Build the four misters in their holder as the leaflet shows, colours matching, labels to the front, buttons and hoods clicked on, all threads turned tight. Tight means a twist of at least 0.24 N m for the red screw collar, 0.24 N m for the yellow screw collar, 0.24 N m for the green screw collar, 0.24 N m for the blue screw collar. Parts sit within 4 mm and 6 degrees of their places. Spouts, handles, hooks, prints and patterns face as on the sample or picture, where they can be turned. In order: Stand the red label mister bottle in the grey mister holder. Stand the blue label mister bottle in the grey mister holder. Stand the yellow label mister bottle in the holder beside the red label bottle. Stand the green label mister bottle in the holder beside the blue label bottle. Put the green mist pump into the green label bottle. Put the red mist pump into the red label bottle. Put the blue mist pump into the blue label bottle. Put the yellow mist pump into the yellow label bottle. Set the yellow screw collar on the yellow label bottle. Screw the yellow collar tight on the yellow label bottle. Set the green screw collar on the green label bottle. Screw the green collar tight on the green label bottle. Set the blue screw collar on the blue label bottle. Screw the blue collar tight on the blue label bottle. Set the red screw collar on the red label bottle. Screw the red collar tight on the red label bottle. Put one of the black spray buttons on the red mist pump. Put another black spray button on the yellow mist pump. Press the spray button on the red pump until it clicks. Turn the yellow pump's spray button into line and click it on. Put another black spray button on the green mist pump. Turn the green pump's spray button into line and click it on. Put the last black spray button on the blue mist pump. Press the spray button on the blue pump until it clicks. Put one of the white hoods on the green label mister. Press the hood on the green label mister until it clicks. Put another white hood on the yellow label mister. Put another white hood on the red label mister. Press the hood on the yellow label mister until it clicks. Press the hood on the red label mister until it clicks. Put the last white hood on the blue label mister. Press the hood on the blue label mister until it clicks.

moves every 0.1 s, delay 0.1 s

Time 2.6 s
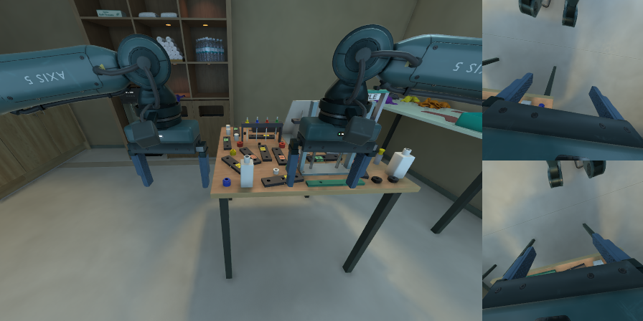C530 R544556316500600500400500505110e608512280 L470559319500600499400500503110e402515290 E502530

hold
R500498500 L500498500
R500492500e500492500 L500492500e500492500
R500484500e500484500 L500484500e500484500
R500478500e500478500 L500477500e500478500
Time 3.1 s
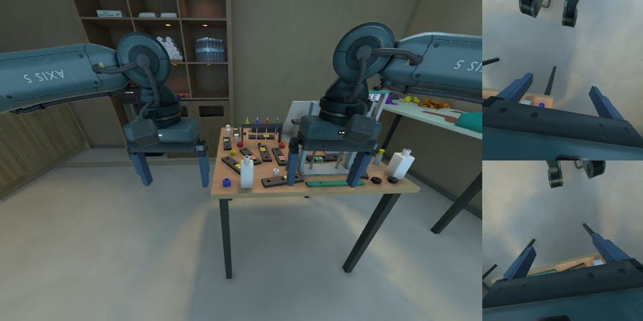C531 R544556316500600500400500505110e608513280 L470559319500600499400500503110e402516290 E502530

R500474500e499477500 L500474500e501477500
R500474500e499477500 L500474500e501477500
R500477500e500478500 L500477500e500478500
R500478500e500478500 L500479500e500478500
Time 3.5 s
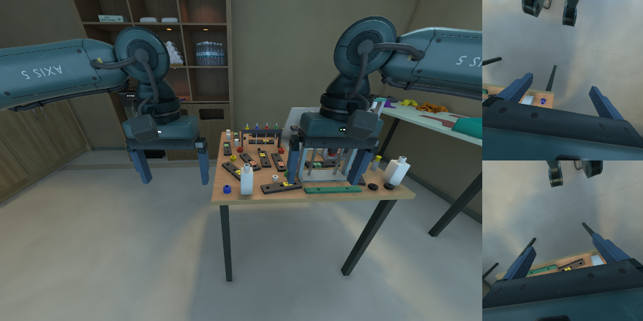C530 R544555316500600500400500505110e608513280 L470557319500600499400500503110e402516290 E502530

R500480500e500479500 L500480500e500478500
R500480500e500479500 L500480500e500479500
R500480500e500479500 L500479500e500479500
R500479500e500479500 L500479500e500479500
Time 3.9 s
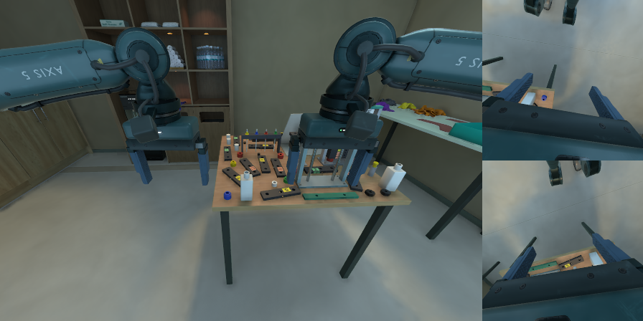C530 R544555316500600500400500505110e608513280 L470558319500600499400500503110e402516290 E502530

R500482500e501480500 L500482500e500480500
R500488500e501484501 L500489500e499485501
R500496500
hold
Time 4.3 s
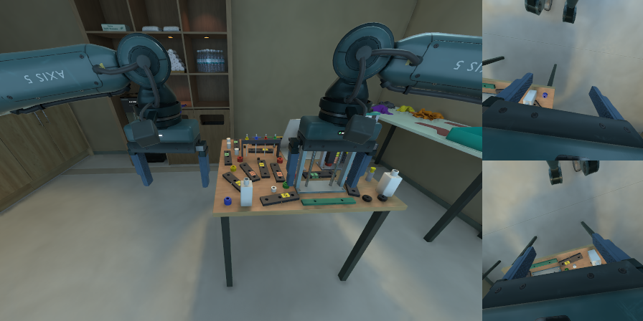C530 R544556316500600500400500505110e608513280 L470559319500600499400500504110e402516290 E502530

L500500500
hold
hold
E499505
E497525
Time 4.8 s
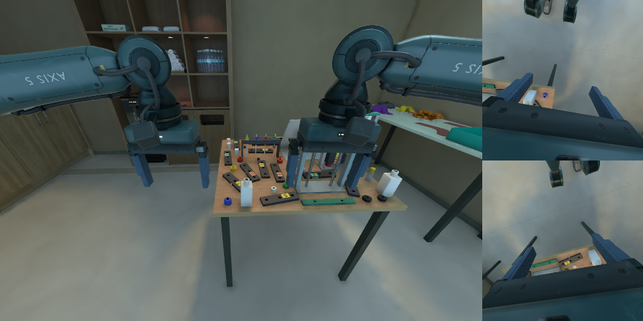C530 R544557316500600500400500505110e608512280 L470559319500600499400500503110e402515290 E502530

E495553
E493573
E493572
E495551
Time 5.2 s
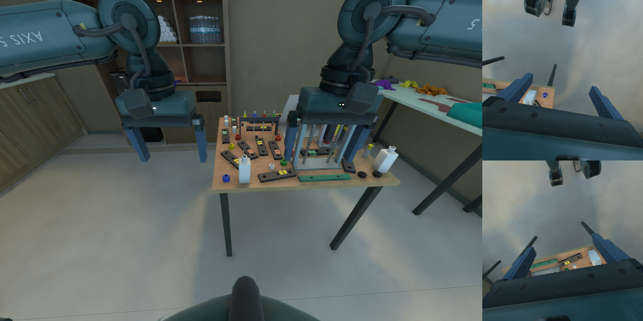C540 R542553318500600500400500503110e607509283 L468556319500600499400500502110e401512289 E501540

hold
hold
hold
hold
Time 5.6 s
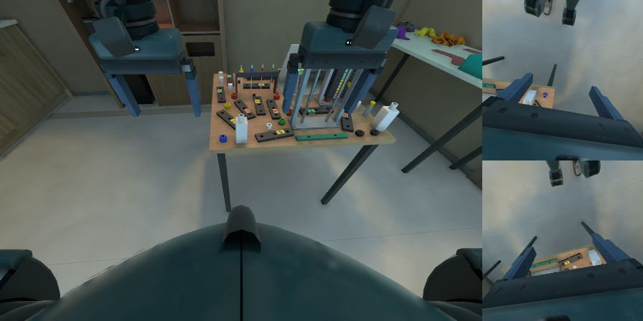C550 R541549320500600500400500501110e606505286 L467552320500600499400500500110e400508289 E500550

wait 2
R504503498 L496503498
R509508497 L491508497
R517516494 L483514494
R524523491 L476520492
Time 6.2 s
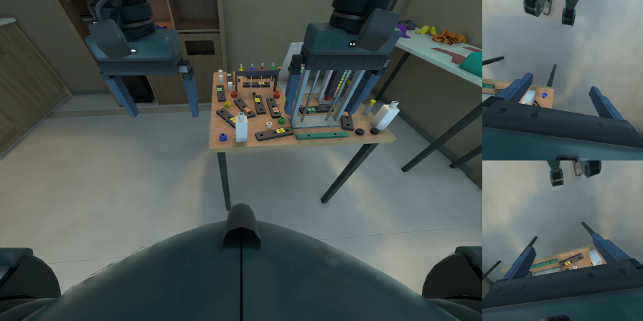C550 R542551319500600500400500501110e608506285 L465553319500600499400500500110e398509288 E500550

R531528489 L469525490
R534531488 L466529488
R535532487e529522474 L464531488e471520472
R536533487e527522471 L463531488501500500500
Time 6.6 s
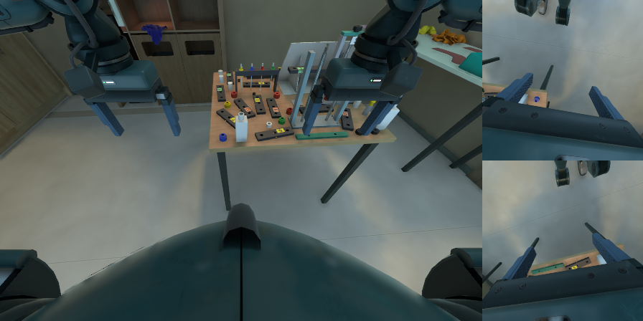C550 R554562315500600500400500501110e619514278 L453563315500600499400500500110e387517281 E500550

R536533487 L463530487
R536533487 L464530487
R533529488 L468527489500501501500
R529525490500499499500 L472524490
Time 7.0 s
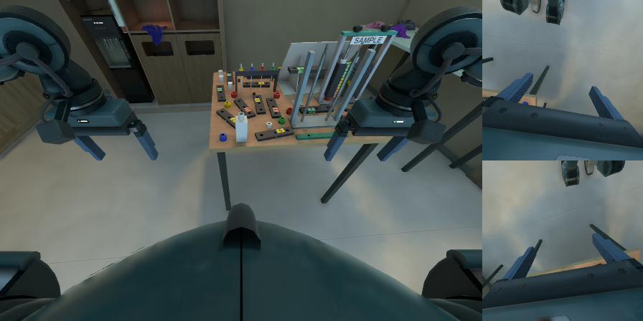C550 R569576309500600500400500501110e630525266 L438576310501600500400501500110e376526267 E500550

R520517493 L480516493
R513511496 L487511496
R506505498 L494505498
hold
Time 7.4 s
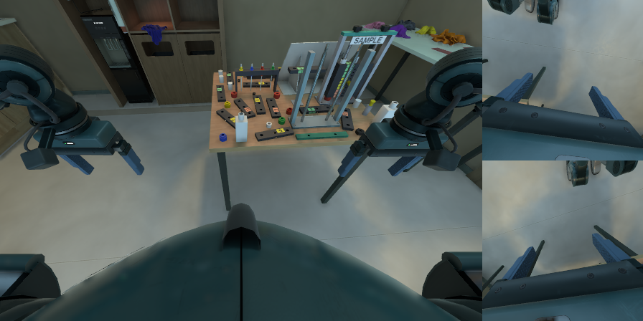C550 R578584306500600500400500500110e634531256 L429584306500600500400500501110e372532258 E500550

hold
hold
hold
B505498500
B513495501
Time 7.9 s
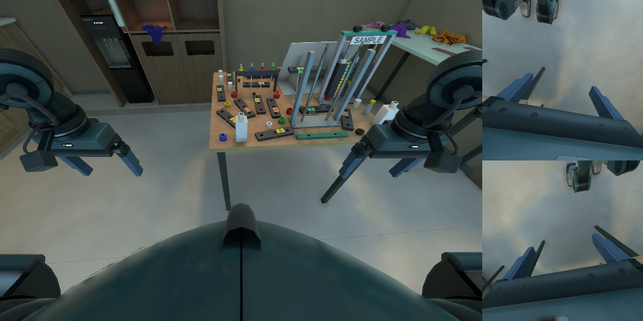C550 R579584305501600500400501500110e635531256 L429584306500600500400500501110e372532257 E500550

B523491503
R501501502 L500501502 B532487504
B540483504
B547480504
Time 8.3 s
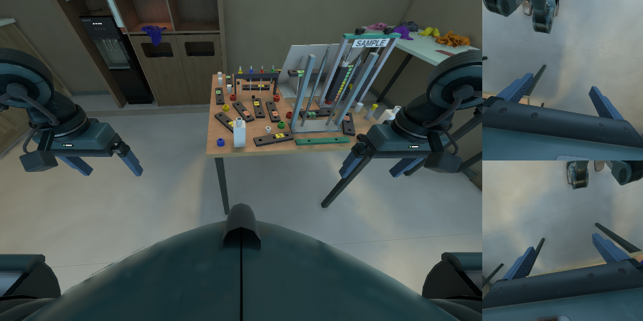C550 R579584306501600500400501500110e634531254 L429584306500600500400500501110e371532256 E500550

B554478505
B559477506
B563475507
B564474507
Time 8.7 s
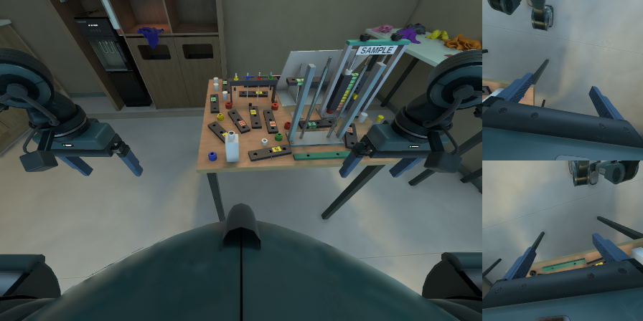C550 R579584305501600500400501500110e633531252 L428584306500600500400500501110e371532254 E500550

B566473507
B564474507
L500500500 B563475506
B560476506
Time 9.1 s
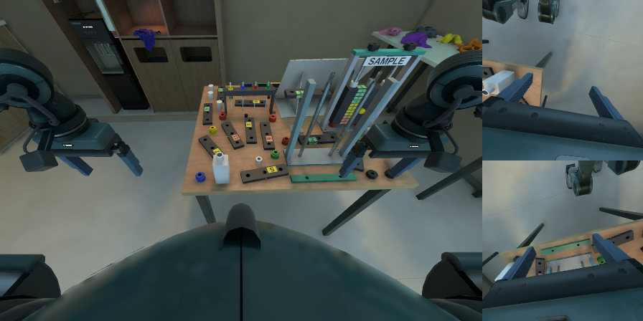C550 R579584305501600499400501500110e633531252 L428584306500600500400500501110e370532254 E500550

B555478506
B548480505
B541483504
B533486503
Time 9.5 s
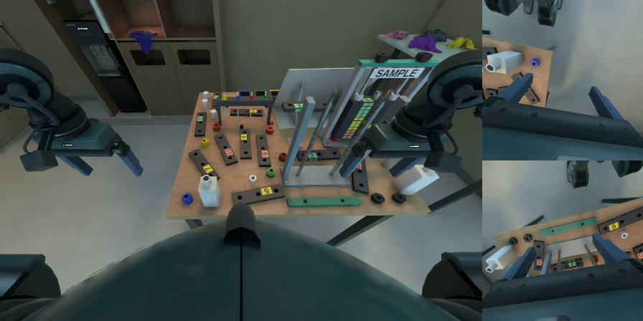C550 R579584305501600499400501500110e634531254 L429584306500600500400500501110e371532255 E500550

B525490503
B516494502
hold
hold
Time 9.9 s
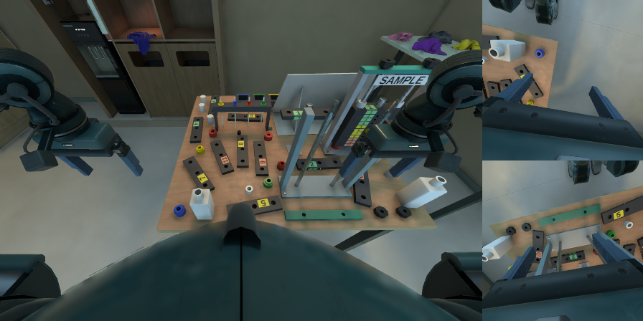C550 R579584305501600499400501500110e634531255 L428584306500600500400500501110e372532257 E500550

hold
hold
hold
hold
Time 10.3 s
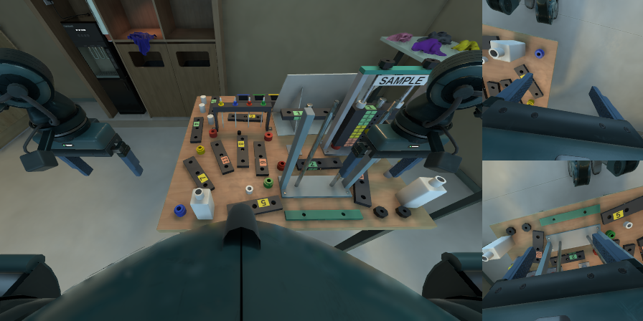C550 R579584305501600500400501500110e634531256 L429584306500600500400500501110e372532257 E500550

hold
L506502500500500500460
L514505500500500500460
L526509500500500500461
L537513499500499500500
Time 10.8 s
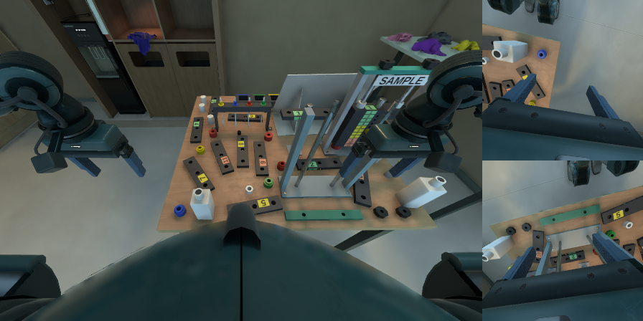C550 R579584305501600500400501500110e635531256 L432586306500600500400500501094e373532260 E500550

L547517499
L551518499500499500500e526492547
L553518499e533492549
L552517499500499499500
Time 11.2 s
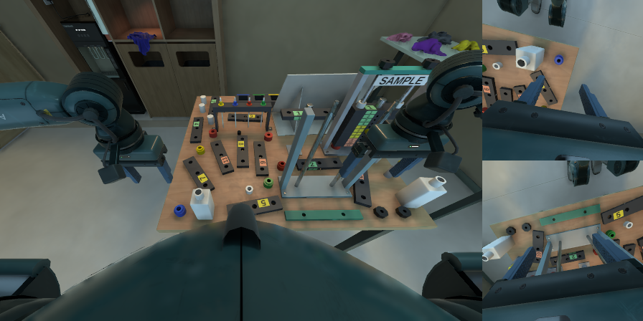C550 R579584305501600500400501500110e635531256 L452592306499600500400499500068e381529276 E500550

L549516499500498499500
L544515499
L532511499
L520507500
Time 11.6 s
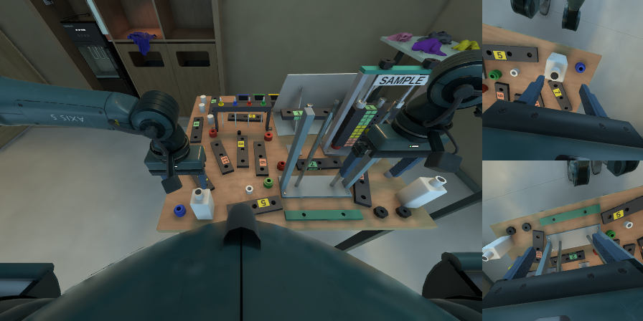C550 R579584305501600500400501500110e634531256 L471599305499600500400499498068e397529294 E500550

L508503501
hold
hold
hold
hold
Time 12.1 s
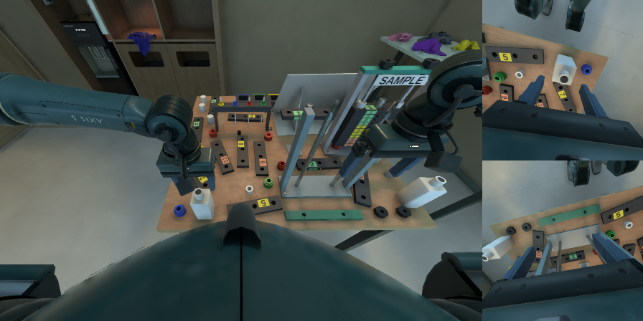C550 R579584305501600500400501500110e635531256 L475600305500600500400500498068e402530298 E500550

L499505498500501500500
L498511497500503500500
L498518497
L499523499500502500500
L499526500e503511503
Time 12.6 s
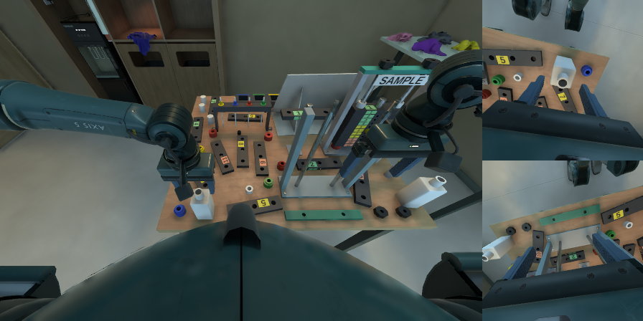C550 R579584305501600500400501500110e635531256 L474604304500600500400500500068e401532298 E500550

L500526500e502511503
L500521500e504508503
L500514500e503507502
L500507500
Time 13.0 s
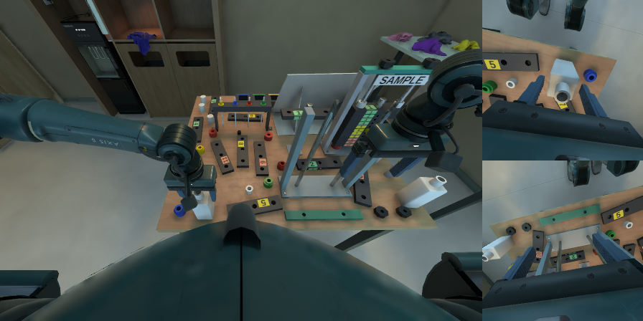C550 R579584305501600500400501500110e635531256 L474615304500600500400500501068e403537299 E500550

hold
hold
L500499500500500500479
hold
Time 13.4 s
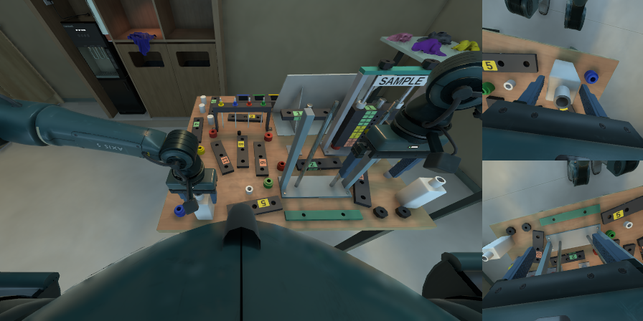C550 R579584305501600500400501500110e635531256 L474617304500600500400500501068e403538300 E500550

hold
hold
hold
hold
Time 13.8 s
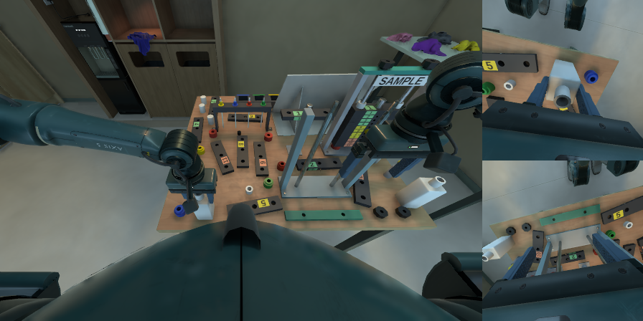C550 R579584305501600500400501500110e635531256 L474617304500600500400500501051e403538300 E500550

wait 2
R500494500 L500494500
R500485500 L498487500
R500472500 L491477500
R500461500 L482469500
R500452500 L472464501
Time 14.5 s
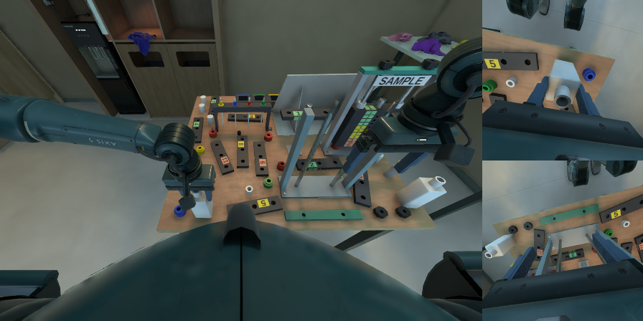C550 R579578305501600500400501500110e634530256 L472612304500600500400500502051e400535298 E500550

R501447500500501500500 L466462500
R505447500500508500500 L462462500
R512452500500516500460e496484500 L461462501
R521467501500528500460e500491493 L462463501
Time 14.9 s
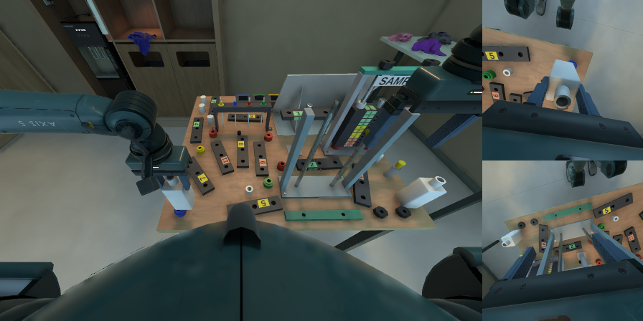C550 R580557306500600500400500505110e633524258 L459596305500600500400500501051e387529285 E500550

R528482502500539500460 L461463501
R533497503500544500468 L461463501
R535506503500546500500 L462462501
R535511503500546500500 L465465501
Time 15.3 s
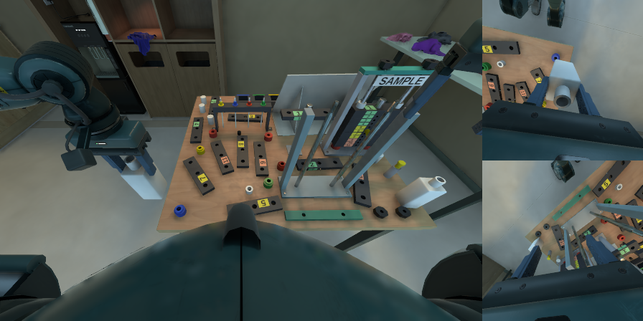C550 R590548306500600500415500552082e634524254 L443580305500600500400500501051e377527269 E500550

R534513503500547500500 L469469501
R533513503500547499500 L477477501
R533512503500546499500 L486486501
R534512504500546500500 L493494501
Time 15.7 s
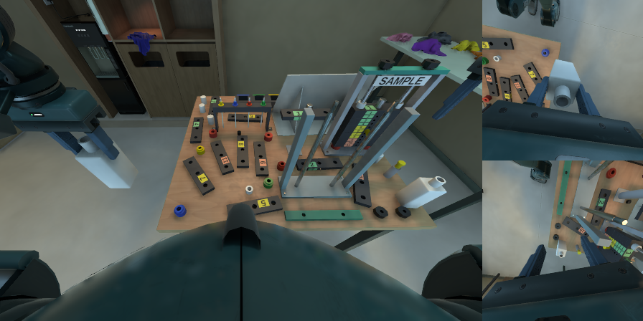C550 R605552307500600500466501594068e636530248 L430567306500600500400500501051e373528259 E500550

R534512504501546500500 L498498500
R534512503501546500500
R534512503500546499500
R533512503500546500500
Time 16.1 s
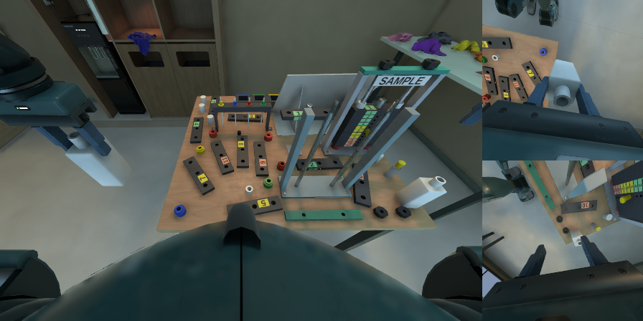C550 R619558309500600500533500595068e637534243 L428566306500600500400500501051e373528259 E500550

R533512504500546500500
R533512503501545500500
R533512503501546500500
R534512502500546501500
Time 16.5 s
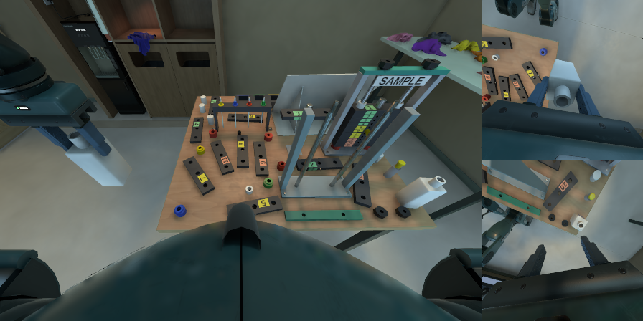C550 R633563310500600499584500554068e638536241 L428566306500600500400500501051e373528259 E500550

R534512503500546500500
R533512503500546500500
R533512504500546500500
R533513504500546500500
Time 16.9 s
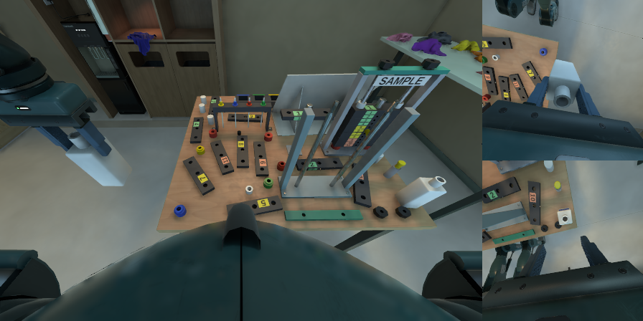C550 R647568311499600500599501489068e638537241 L428566306500600500400500501051e373528259 E500550

R532515503500545499500
R529520502500546500500
R526525502500546500500
R522534502500546500500e500498503 Le501500500
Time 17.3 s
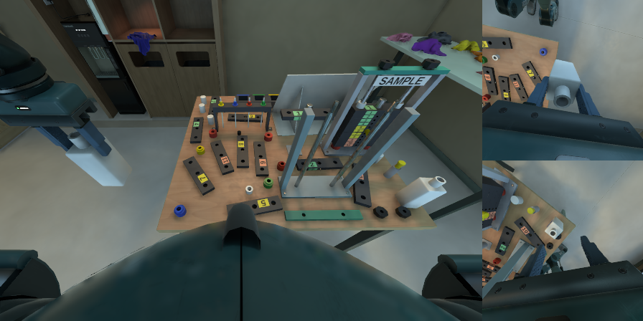C550 R660574312499600500572501430068e638537243 L428566306500600500400500501051e373528259 E500550

R517541502500545500500
R510543502500540500500
R504543501499533500500
R501532501500523499500
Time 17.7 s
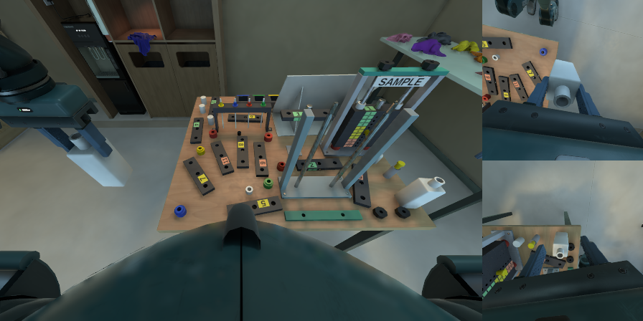C550 R668591313499600500516500401068e637538244 L428566306500600500400500501051e373529259 E500550

R500520500500514499500
R500509500501506499500
R500503500
R500500499500500500500
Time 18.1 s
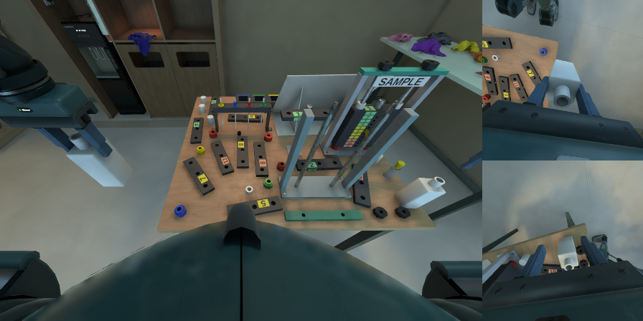C550 R668601313500600500492500400068e637539245 L428566306500600500400500501051e373529259 E500550

hold
hold
R497500500500502501500
R494502499500504501500
